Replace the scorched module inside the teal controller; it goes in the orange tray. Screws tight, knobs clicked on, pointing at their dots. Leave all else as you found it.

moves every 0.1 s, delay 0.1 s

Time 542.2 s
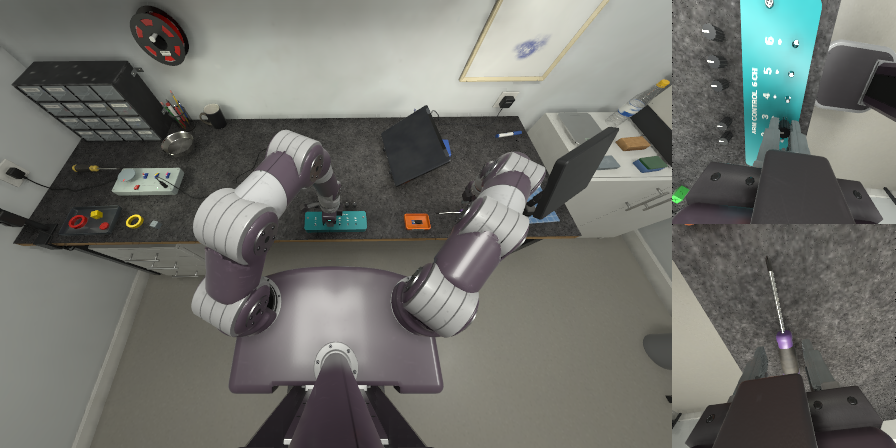C564 R635704367514599500498500600051e596599326 L496702349500600500495500400016e482581323 E500564

L499495499
L499494499
L499496498
hold
hold
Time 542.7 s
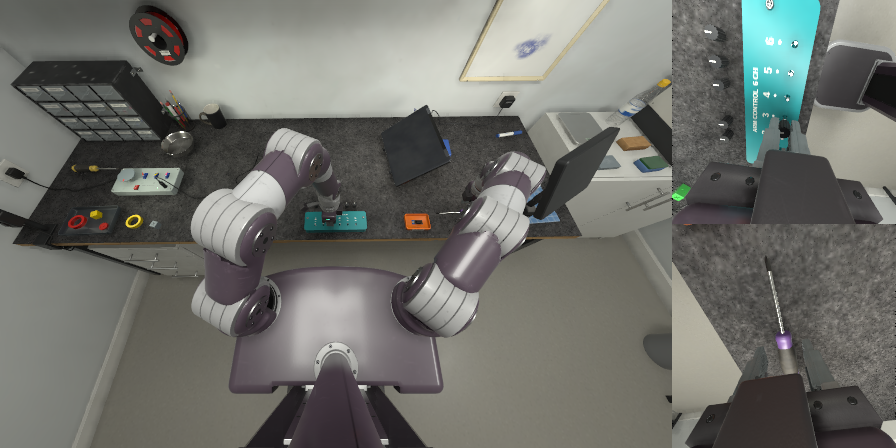C564 R635704366514599500498500600051e596599326 L496700348500600500495500400016e482580322 E500564

hold
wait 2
L501501499501501500500
L503503500501502500500
L502505500
L500506499
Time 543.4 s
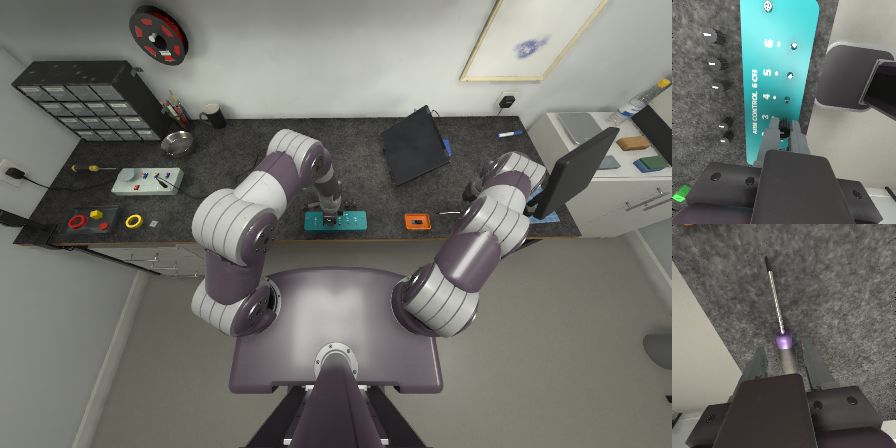C564 R635704366514599500498500600051e596599326 L497701349500600501494501400016e483581322 E500564

hold
hold
hold
L499498499
L499494499
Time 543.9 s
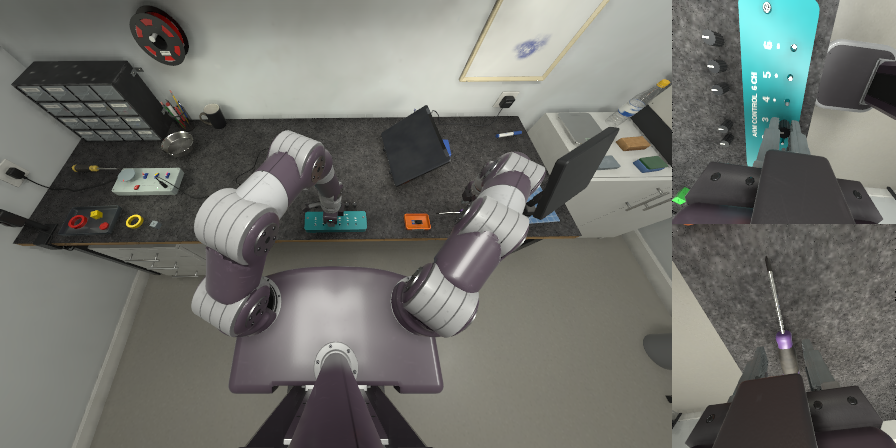C564 R635704367514599500498500600051e596599326 L497702349500600500494500400016e483581322 E500564

L499494499
hold
hold
hold
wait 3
L498501499
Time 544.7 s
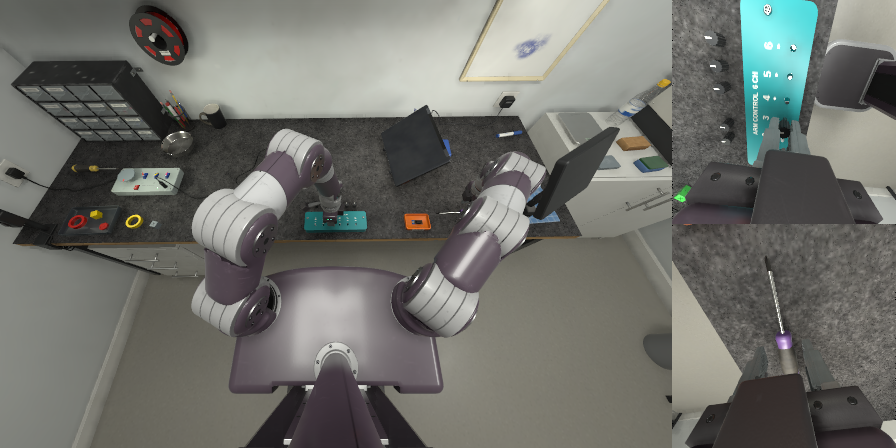C564 R635704366514599500498500600051e596599326 L497700348500600501494501400016e482580321 E500564

L497503500
L497505500
L498505500
L499504499
L499504499500500500500
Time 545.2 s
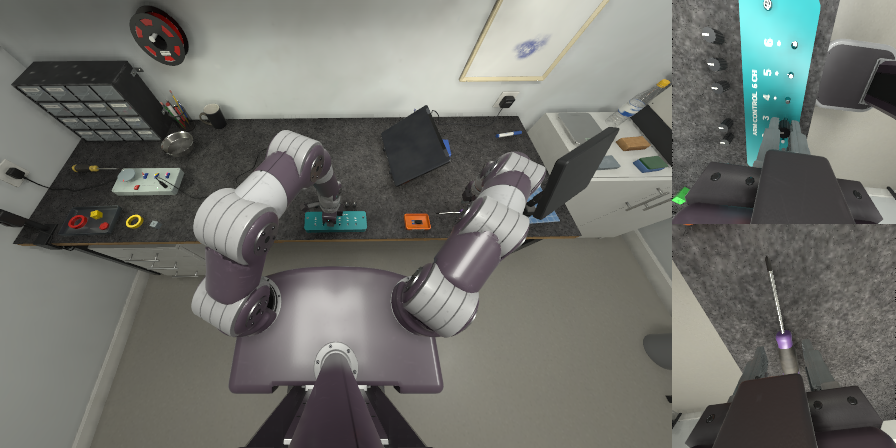C564 R635704367514599500498500600051e596599326 L496702349500600501494501400016e482581323 E500564

hold
hold
L499499499
L499495499
L499494499
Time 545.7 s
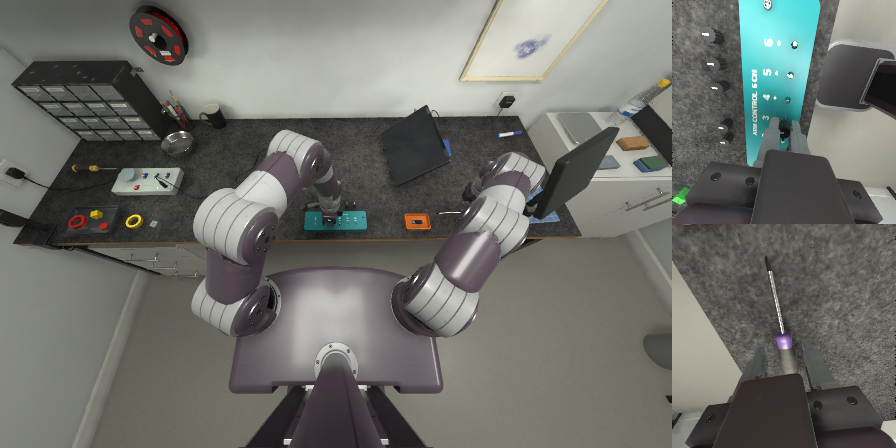C564 R635704366514599500498500600051e596599326 L496701349500600500494500400016e482581322 E500564

hold
hold
hold
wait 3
L500501498500501500500
L500502497
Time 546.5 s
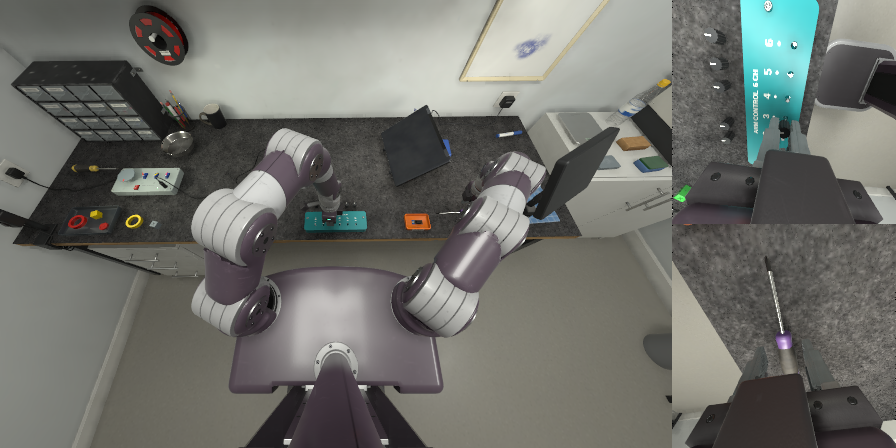C564 R635704366514599500498500600051e596599326 L496701349500600500493500400016e482580322 E500564

L500504497
L499506498
L499504499
hold
hold
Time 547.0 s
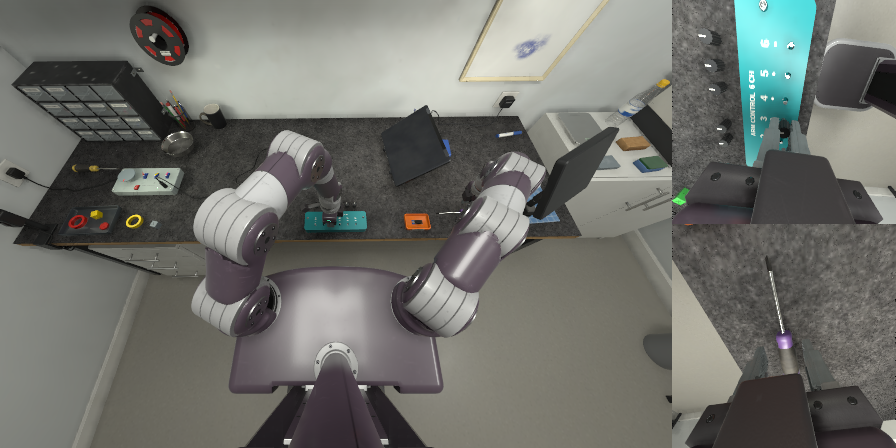C564 R635704367514599500498500600051e596599326 L497702348500600500493500400016e483581322 E500564

L499499500
L499495499
L499494499
hold
hold
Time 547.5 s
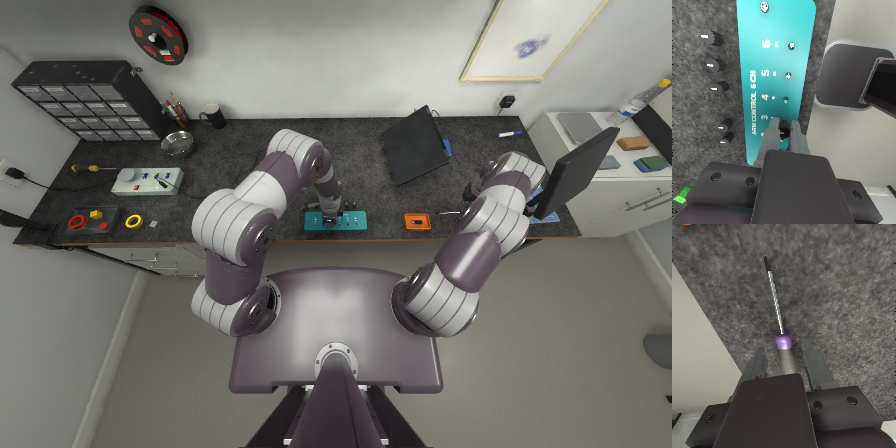C564 R635704366514599500498500600051e596599326 L496701348500600500493500400016e482580321 E500564

hold
hold
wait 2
L497500500500501500500
L495502501
L496505500
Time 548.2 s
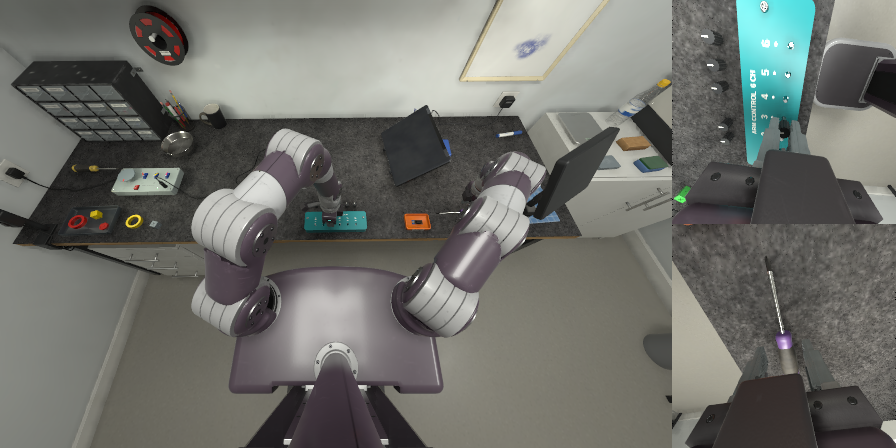C564 R635704366514599500498500600051e596599326 L496701348500600500492500400016e482581322 E500564

L498506499
L499504499
hold
hold
L499499499
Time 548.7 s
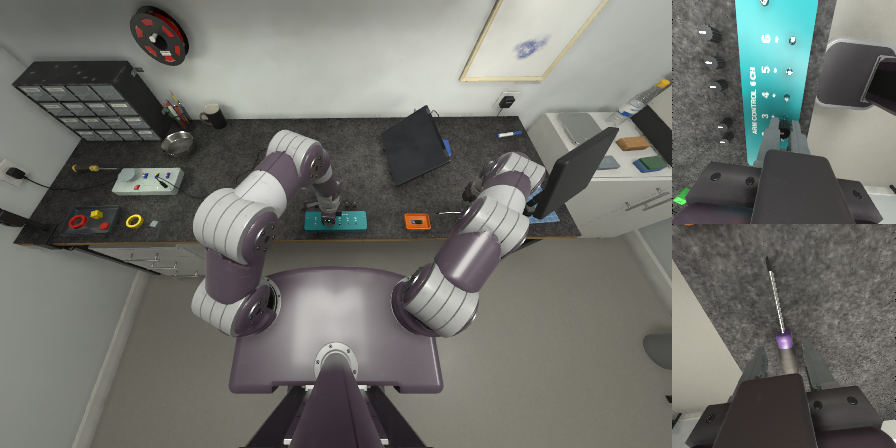C564 R635704367514599500498500600051e596599326 L495702349500600500492500400016e482581323 E500564

L499495499
L500494499
hold
L499498499
hold
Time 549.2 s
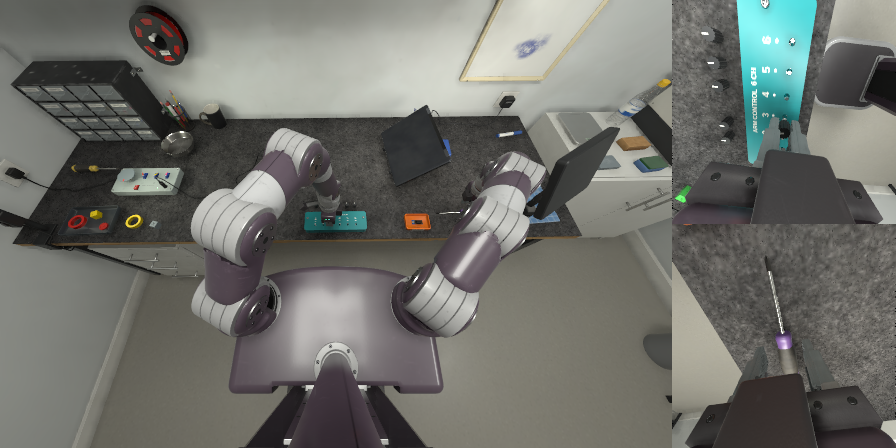C564 R635704366514599500498500600051e596599326 L496701348500600500492500400016e482580322 E500564

hold
hold
hold
L503501499500501500500
L505503499
L503505499
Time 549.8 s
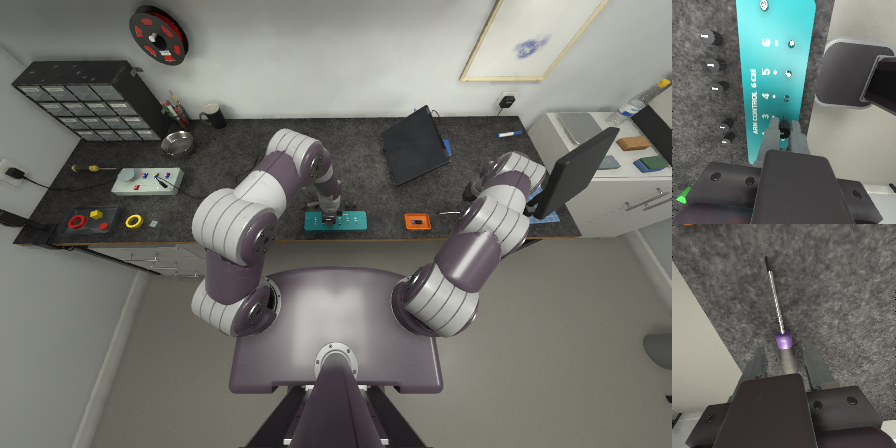C564 R635704366514599500498500600051e596599326 L497701349500600500491500400016e483581322 E500564

L501506499
L500504499
hold
L499504499500500499500
hold
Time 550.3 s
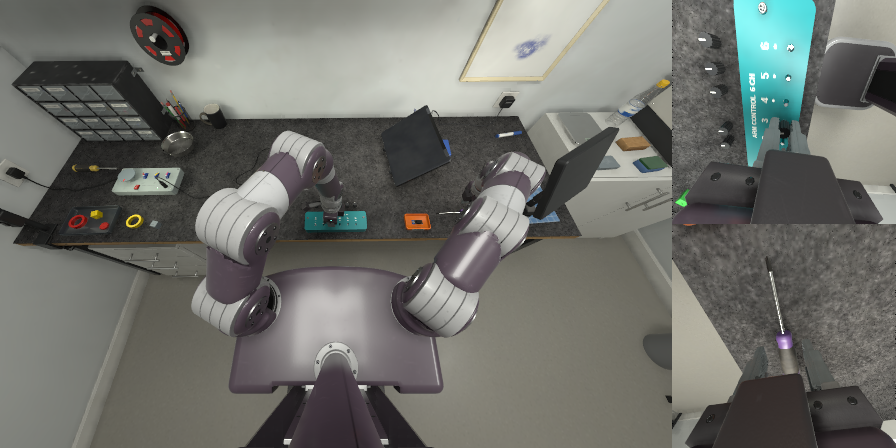C564 R635704367514599500498500600051e596599326 L497702349500600500491500400016e483582323 E500564

L499503499
hold
L499499499
L499495499
L499494499
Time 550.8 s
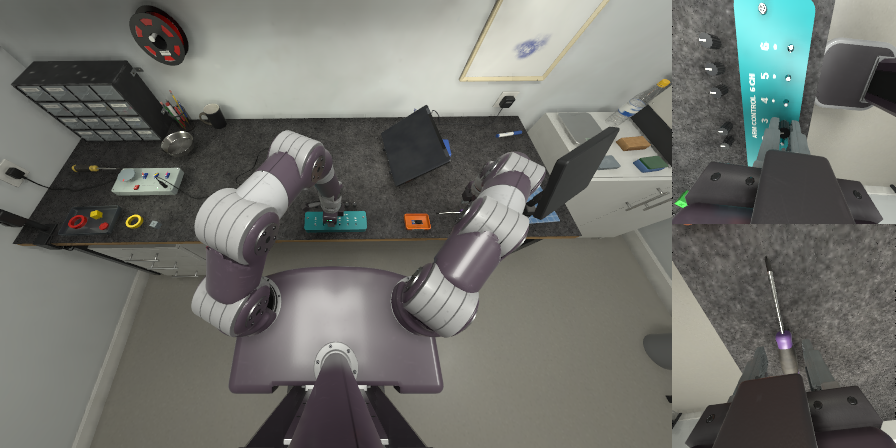C564 R635704366514599500498500600051e596599326 L497701348500600500491500400016e483581322 E500564

L499496499
hold
hold
hold
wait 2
L498500498500502496500
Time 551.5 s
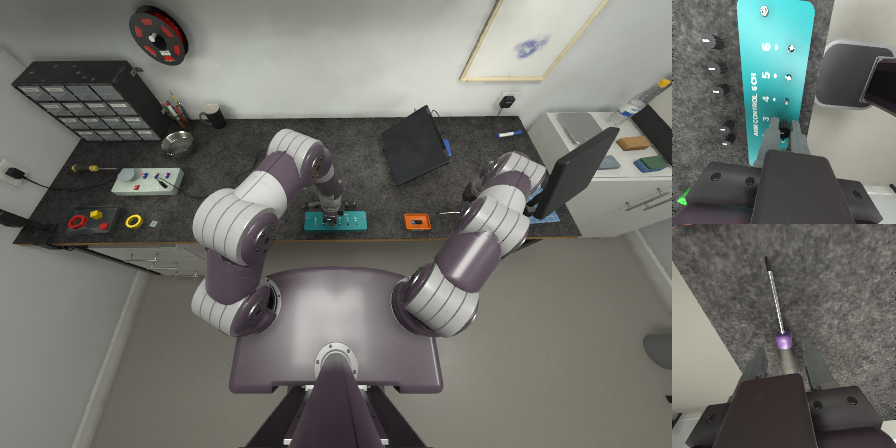C564 R635704366514599500498500600051e596599326 L497701349500600500491500400016e482580322 E500564

L497501498500504493500
L497501499
L499501500
hold
hold
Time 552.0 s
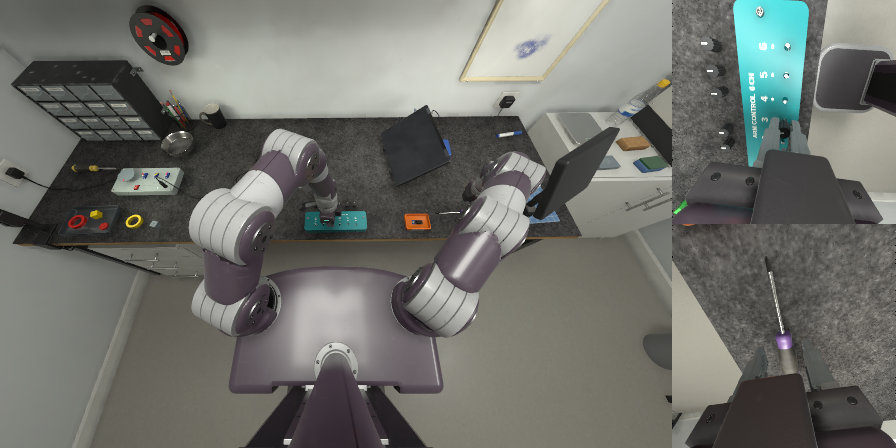C564 R635704366514599500498500600051e596599326 L497702348506600500488500401016e480581322 E500564

hold
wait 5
L499500499
L498501499
L498503499
L499503499
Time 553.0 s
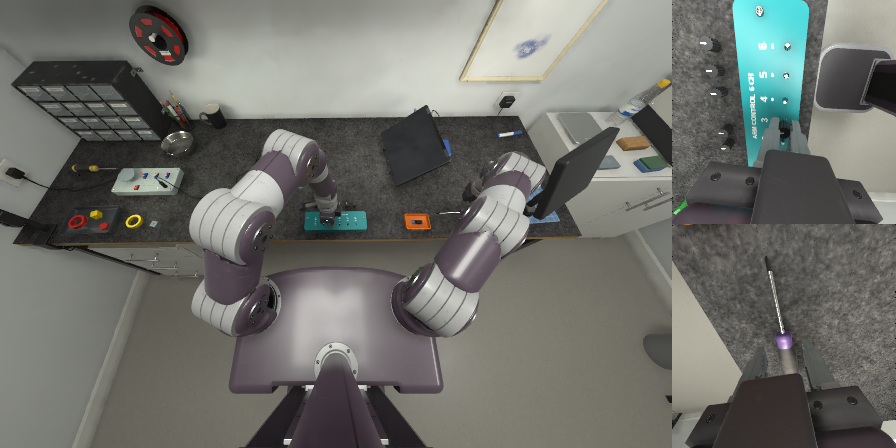C564 R635704366514599500498500600051e596599326 L497702348506600500487500401016e480581322 E500564

L499502499
hold
hold
hold
hold
L499503499
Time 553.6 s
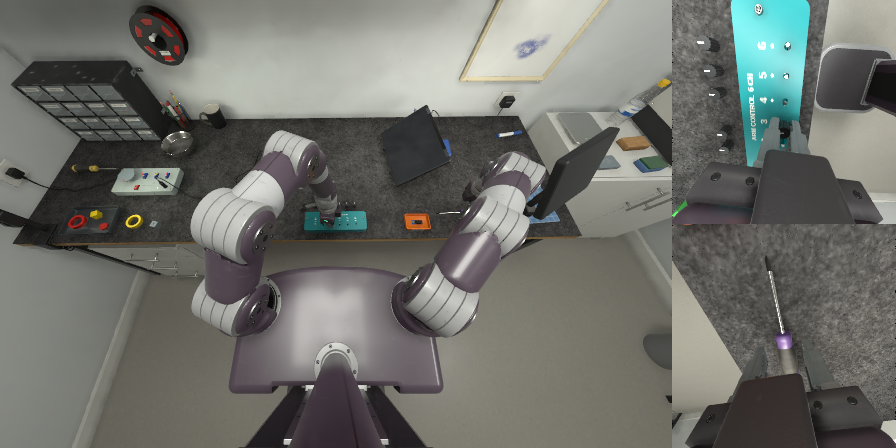C564 R635704366514599500498500600051e596599326 L496703348506600500488500401016e480582323 E500564

L499507499
L499508499
L499507499
L499510499
L499512499
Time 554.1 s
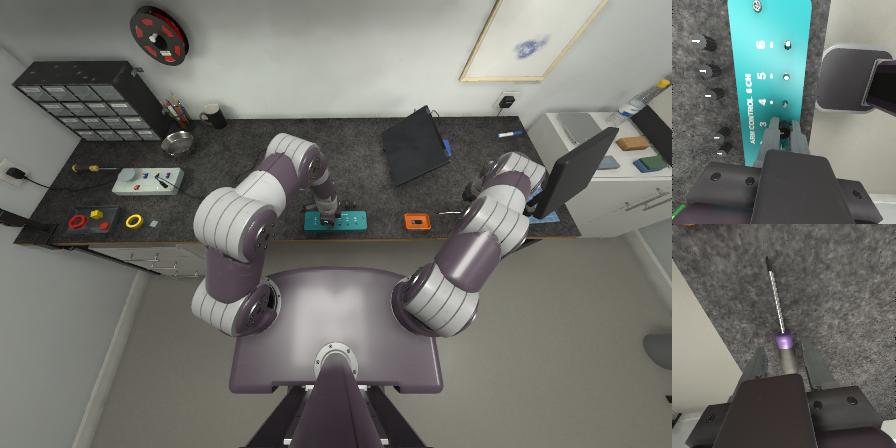C564 R635703367514599500498500600051e596599327 L497705349507600500488501401016e480584324 E500564

hold
hold
hold
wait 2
L499503499
L499497499
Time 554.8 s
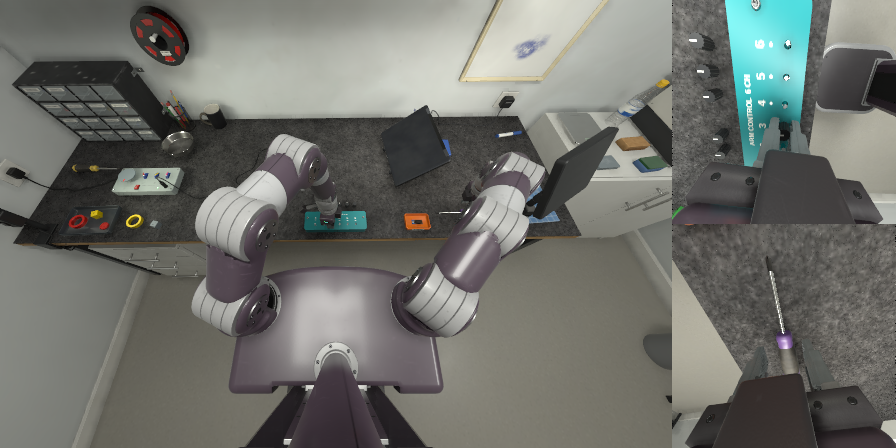C564 R635704367514599500498500600051e596599326 L497706349506600499488500401016e480585324 E500564

L499496499
hold
hold
hold
L500498499500500499500
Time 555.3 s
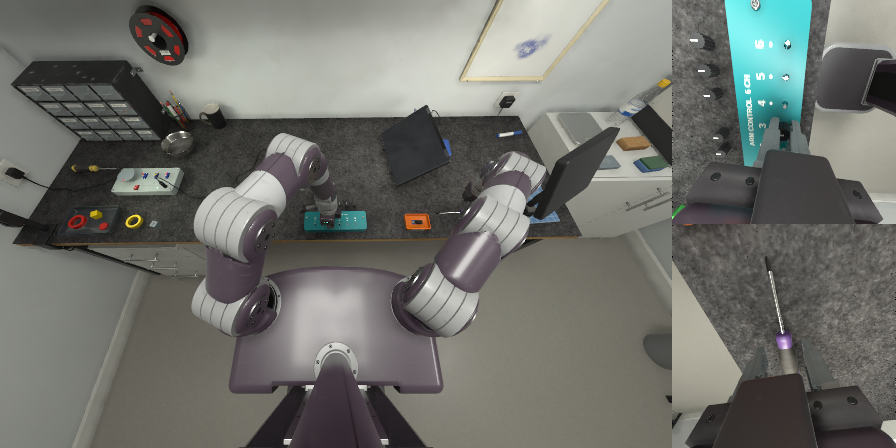C564 R635703366514599500498500600051e596599326 L496705348506600499488500401016e480584323 E500564

hold
hold
L499500500
L499502499500500500514
L499501499
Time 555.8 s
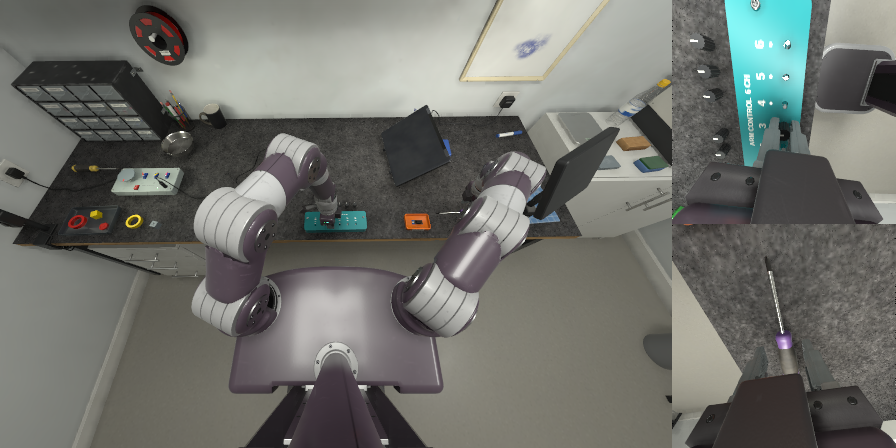C564 R635704366514599500498500600051e596599326 L497706348506600499488500401016e480585323 E500564

hold
hold
L499497499
L499484499
L498472502
L494474515500498501500
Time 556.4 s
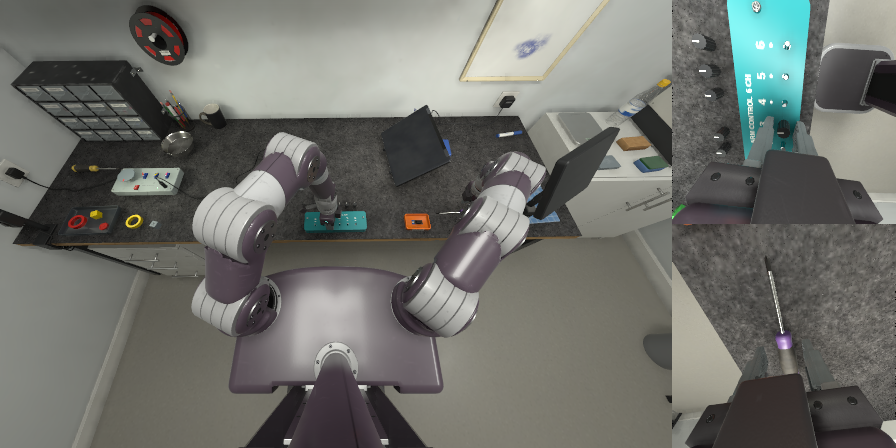C564 R635704366514599500498500600051e596599326 L496701348507600499488500401030e479579322 E500564

L489483530500495502500
L486492542500493503500
L485499545500492504500
L486506539501493504500
L489513530501494503500
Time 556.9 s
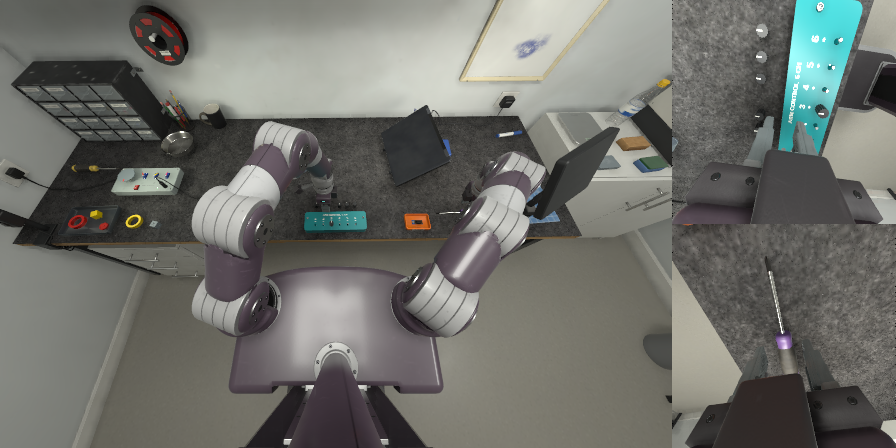C564 R635704366514599500498500600051e596599325 L491696368502600499498499400030e475584329 E500564

L494519516
L498521505
L499514500
hold
hold
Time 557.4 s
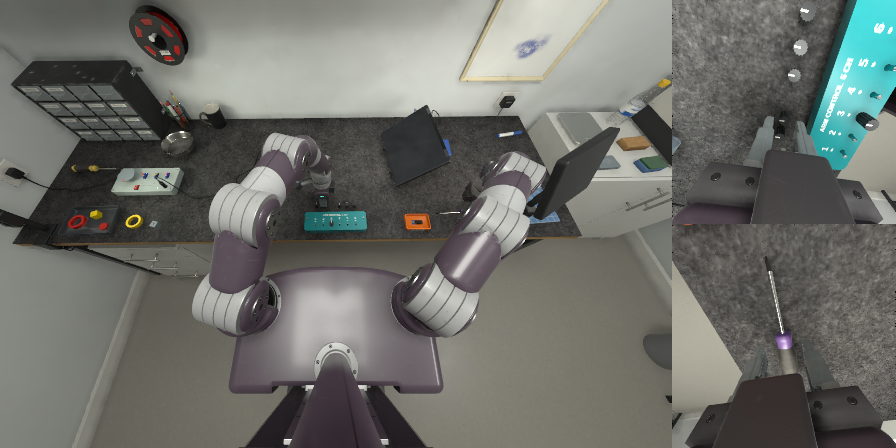C564 R635704366514599500498500600051e596599325 L488705374500600500502500400030e475592333 E500564

hold
hold
hold
hold
L499511498
L499522498
